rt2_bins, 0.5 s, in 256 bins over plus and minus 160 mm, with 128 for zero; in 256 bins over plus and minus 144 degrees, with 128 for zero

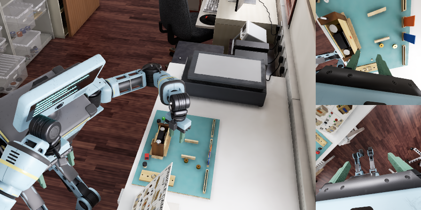R 340 -133 333, 0 0 -100, 0 -100 0, 110. L 451 417 138, 0 -2 -100, 100 -8 0, 47. Base. Camera 1047 -508 1257, -46 61 -65, 79 62 1

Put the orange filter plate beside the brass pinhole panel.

0 128 128 128 128 128 128 0 192 182 118 127 128 94 145 128 128 128
